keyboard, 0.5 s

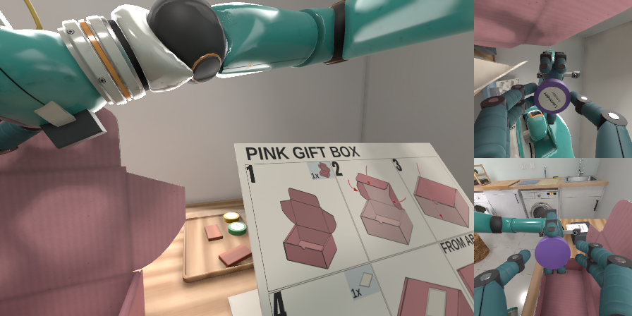R -235 10 81, -80 45 -38, -42 2 91, 70, tips 0 -44 145, 12 43 146, -12 43 147. L -249 16 75, 81 -45 38, -40 -90 -20, 48, tips 0 33 145, 12 -32 147, -12 -33 147. Base. Head -43 5. Camera 267, 0 10 100, 100 0 0

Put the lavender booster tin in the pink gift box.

R> d36 r20 w18 e1 l1 L> a13 f8 s6 x15
